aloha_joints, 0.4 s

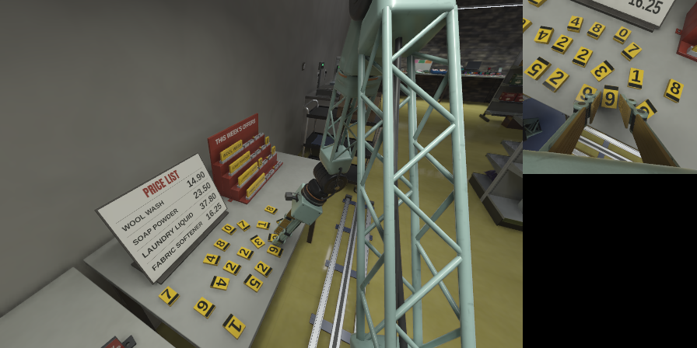R joints 28 33 137 74 27 -156, 568 -121 31, 24 37 -90, 84 -55 0, 47. Torso joints 38. Base. Head -23 32. Camera 62 175 689, 78 -33 -53, -39 -92 0
[0.496, 0.571, 2.387, 1.285, 0.479, -2.730, 0.27, 0.038, 0.000, 0.000, 0.000, -0.403, 0.557]

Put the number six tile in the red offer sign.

[0.493, 0.571, 2.388, 1.284, 0.474, -2.726, 0.21, 0.038, 0.000, 0.000, 0.000, -0.402, 0.557]
